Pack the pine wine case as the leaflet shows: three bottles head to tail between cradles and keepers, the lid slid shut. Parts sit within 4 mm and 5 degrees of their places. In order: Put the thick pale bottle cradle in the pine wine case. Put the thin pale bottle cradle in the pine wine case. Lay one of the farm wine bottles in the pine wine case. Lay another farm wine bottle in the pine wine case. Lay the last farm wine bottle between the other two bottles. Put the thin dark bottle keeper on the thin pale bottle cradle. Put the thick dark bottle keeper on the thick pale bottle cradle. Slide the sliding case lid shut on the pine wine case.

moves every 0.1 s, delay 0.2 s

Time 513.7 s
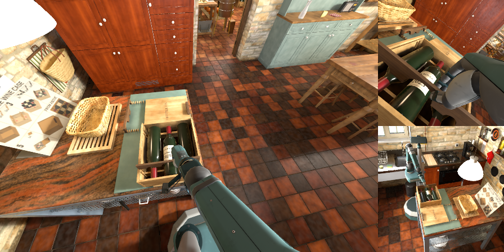C555 R486633300479598508474486596002t517539624i520556626m504555625e538529210 E575555

R500500500500500500500
R501501500
R501503501
R501505501
R500506500
R500506499
R500505500
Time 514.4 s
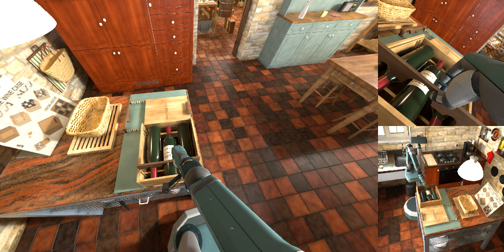C555 R486635300480598508474486596002t517539624i520556626m504555625e537529211 E575555

R500504500
hold
hold
hold
R499498500
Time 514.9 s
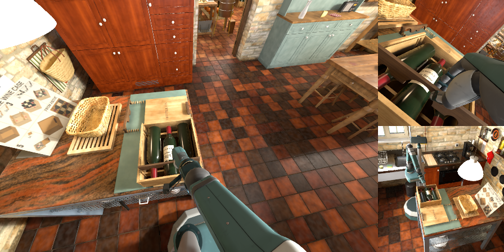C555 R486637300480598508474486596002t517539624i520556626m504555624e536529213 E575555

R497497499500499500500
R497498499
R498499499
R500501500
R501503500
R501502500
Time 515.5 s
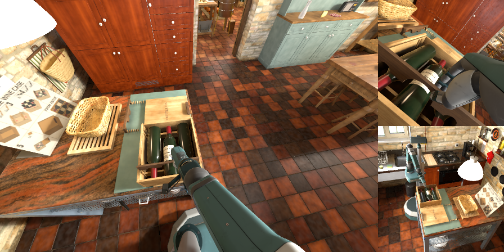C555 R485636300480598508473486595002t517539624i520556626m504555624e536529212 E575555

hold
hold
hold
R500503500
R501506500500500500500
R501507500
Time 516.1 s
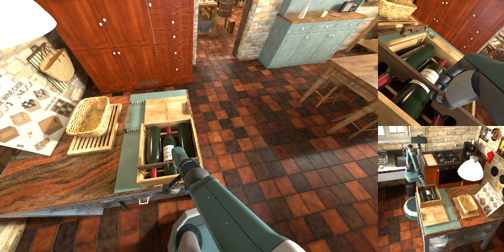C555 R486637300480598508473486595002t517539624i520556626m504555624e536529213 E575555

R500506500
R500505499
R500505499
hold
hold
